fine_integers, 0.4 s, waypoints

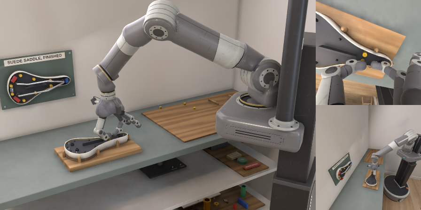R 624 81 61, -2 -5 -100, -28 -96 5, 10, tips 0 -17 155, 30 121 160, 0 16 160, -30 124 157. Base. Camera -241 1350 803, 42 -83 -37, -89 -46 -1
62406,8149,6082,30616,-4374,-152,977,0,-1679,15540,3034,12145,15990,0,1628,16012,-3034,12430,15692,0,0,0

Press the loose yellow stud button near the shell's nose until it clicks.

62395,8281,3957,30579,-4375,-181,1336,0,-2052,15951,3034,12512,15641,0,1593,16005,-3034,12472,15649,-6,0,5
